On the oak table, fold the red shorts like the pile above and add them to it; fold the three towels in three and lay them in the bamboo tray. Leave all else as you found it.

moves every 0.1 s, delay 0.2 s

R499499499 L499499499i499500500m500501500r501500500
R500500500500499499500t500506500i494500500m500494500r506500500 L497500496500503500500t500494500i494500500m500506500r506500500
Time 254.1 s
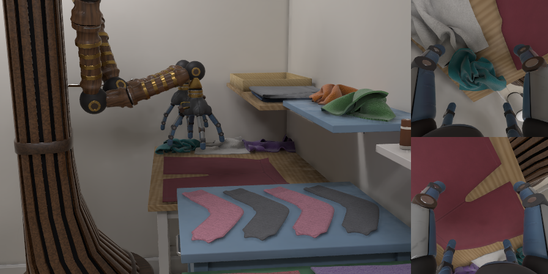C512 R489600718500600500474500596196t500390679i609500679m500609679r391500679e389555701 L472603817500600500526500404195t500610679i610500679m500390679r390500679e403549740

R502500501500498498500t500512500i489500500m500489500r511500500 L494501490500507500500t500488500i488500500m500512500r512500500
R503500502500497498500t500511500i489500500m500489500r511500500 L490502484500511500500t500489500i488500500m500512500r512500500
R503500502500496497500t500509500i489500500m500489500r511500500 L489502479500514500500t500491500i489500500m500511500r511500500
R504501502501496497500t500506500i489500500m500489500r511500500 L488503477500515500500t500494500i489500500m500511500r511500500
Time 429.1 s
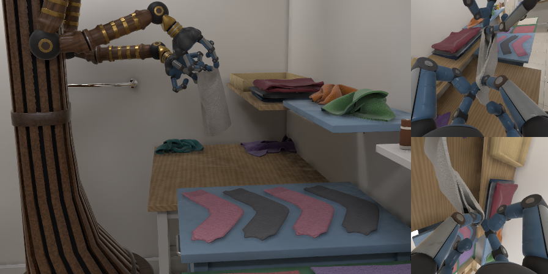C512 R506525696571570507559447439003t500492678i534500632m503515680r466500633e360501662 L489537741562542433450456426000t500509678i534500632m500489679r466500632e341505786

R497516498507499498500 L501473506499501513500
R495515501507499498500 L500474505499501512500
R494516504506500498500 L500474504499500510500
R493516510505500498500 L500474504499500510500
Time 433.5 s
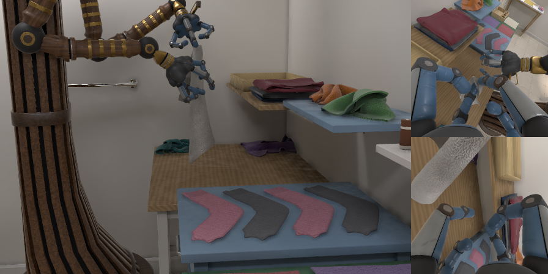C512 R500547710576558529557462427042t500471677i534500632m500532679r466500633e348495657 L490505748531566432482433427001t500509678i534500632m499488680r466500632e377508781

hold
hold
hold
hold
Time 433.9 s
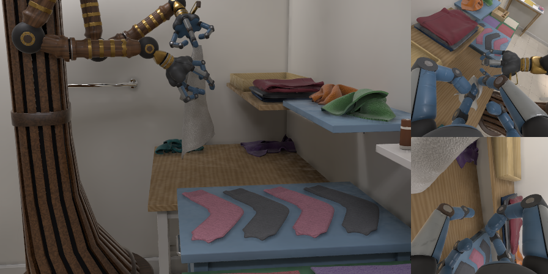C512 R500547710576558529557462427042t500471677i534500632m500532679r466500633e348495657 L490505748531566432482433427001t500509678i534500632m499488680r466500632e377508781

hold
hold
hold
hold
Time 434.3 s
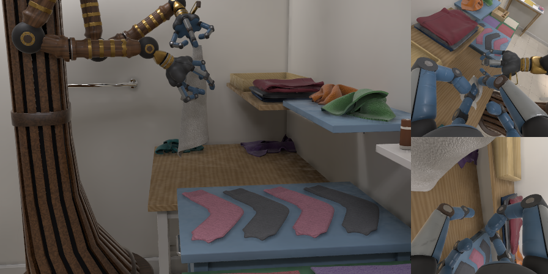C512 R500547710576558529557462427042t500471677i534500632m500532679r466500633e348495657 L490505748531566432482433427001t500509678i534500632m499488680r466500632e377508781

hold
hold
hold
hold
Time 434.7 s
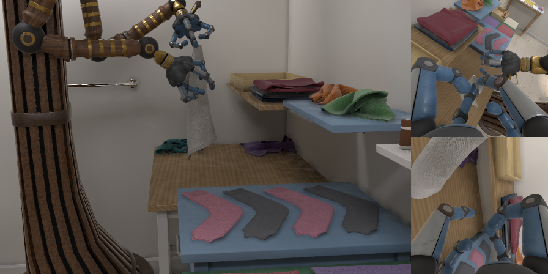C512 R500547710576558529557462427042t500471677i534500632m500532679r466500633e348495657 L490505748531566432482433427001t500509678i534500632m499488680r466500632e377508781

hold
hold
hold
hold
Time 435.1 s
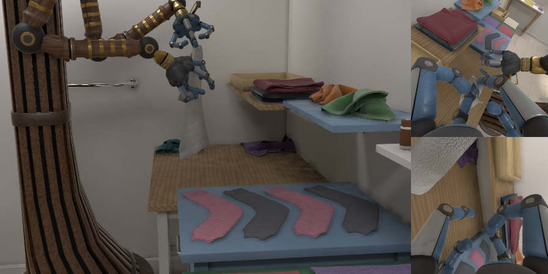C512 R500547710576558529557462427042t500471677i534500632m500532679r466500633e348495657 L490505748531566432482433427001t500509678i534500632m499488680r466500632e377508781

hold
hold
hold
hold
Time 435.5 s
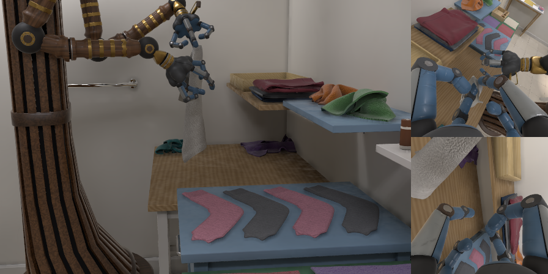C512 R500547710576558529557462427042t500471677i534500632m500532679r466500633e348495657 L490505748531566432482433427001t500509678i534500632m499488680r466500632e377508781

hold
hold
hold
hold
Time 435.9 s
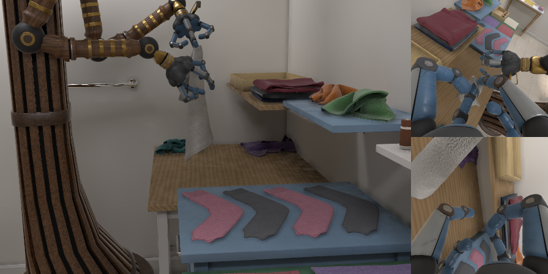C512 R500547710576558529557462427042t500471677i534500632m500532679r466500633e348495657 L490505748531566432482433427001t500509678i534500632m499488680r466500632e377508781

hold
hold
hold
hold
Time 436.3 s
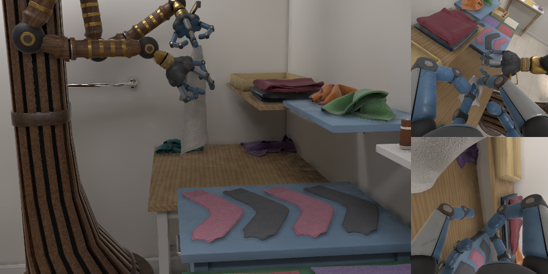C512 R500547710576558529557462427042t500471677i534500632m500532679r466500633e348495657 L490505748531566432482433427001t500509678i534500632m499488680r466500632e377508781

hold
hold
hold
hold
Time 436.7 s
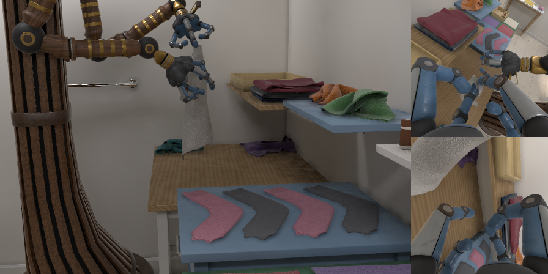C512 R500547710576558529557462427042t500471677i534500632m500532679r466500633e348495657 L490505748531566432482433427001t500509678i534500632m499488680r466500632e377508781

hold
hold
hold
hold
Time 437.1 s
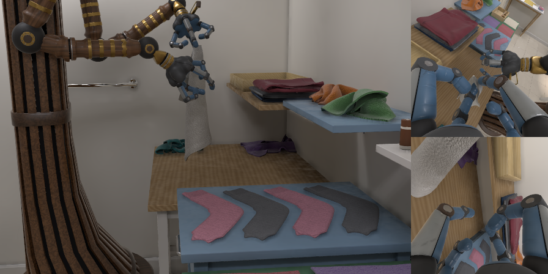C512 R500547710576558529557462427042t500471677i534500632m500532679r466500633e348495657 L490505748531566432482433427001t500509678i534500632m499488680r466500632e377508781

hold
hold
hold
hold
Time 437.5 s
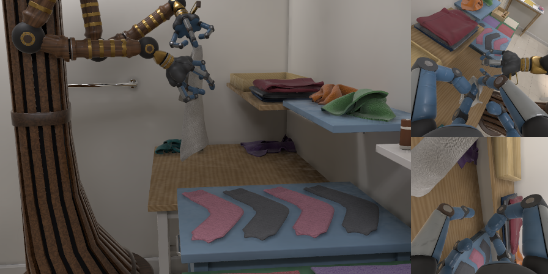C512 R500547710576558529557462427042t500471677i534500632m500532679r466500633e348495657 L490505748531566432482433427001t500509678i534500632m499488680r466500632e377508781

hold
hold
hold
hold
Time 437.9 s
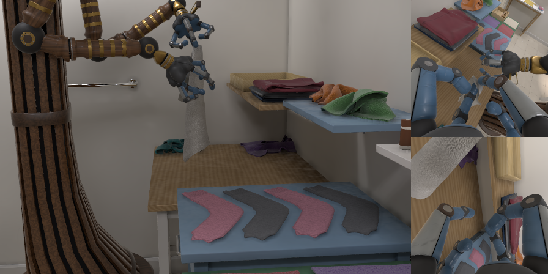C512 R500547710576558529557462427042t500471677i534500632m500532679r466500633e348495657 L490505748531566432482433427001t500509678i534500632m499488680r466500632e377508781

hold
hold
hold
hold
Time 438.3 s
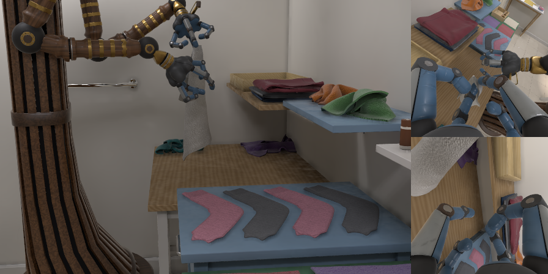C512 R500547710576558529557462427042t500471677i534500632m500532679r466500633e348495657 L490505748531566432482433427001t500509678i534500632m499488680r466500632e377508781

hold
hold
hold
hold
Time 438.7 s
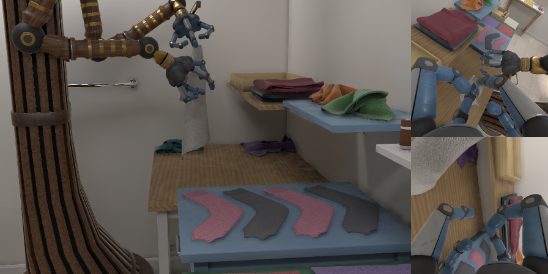C512 R500547710576558529557462427042t500471677i534500632m500532679r466500633e348495657 L490505748531566432482433427001t500509678i534500632m499488680r466500632e377508781

hold
hold
hold
hold
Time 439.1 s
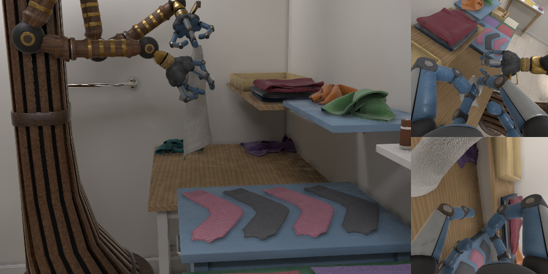C512 R500547710576558529557462427042t500471677i534500632m500532679r466500633e348495657 L490505748531566432482433427001t500509678i534500632m499488680r466500632e377508781

hold
hold
hold
hold
